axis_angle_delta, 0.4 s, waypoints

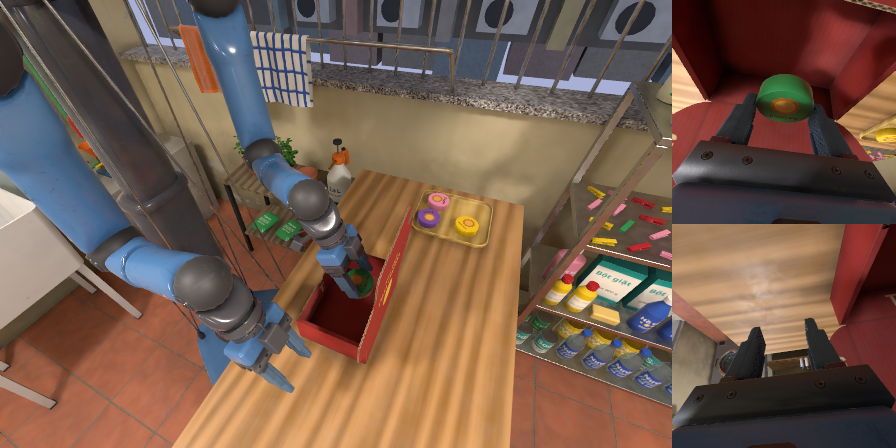R 463 -247 1036, 50 0 -87, 0 100 0, 50. L 498 -23 1017, 45 0 -89, 0 100 0, 65. Base. Camera 631 -379 1574, -32 63 -71, 91 41 -5

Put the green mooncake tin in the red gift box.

right position: 0.0 0.0 0.0
left position: 1.8 -5.4 -4.3; rotation: -0.02 -0.97 -0.25 0.3; gripper: 5.9
base: -0.1 0.0 0.0
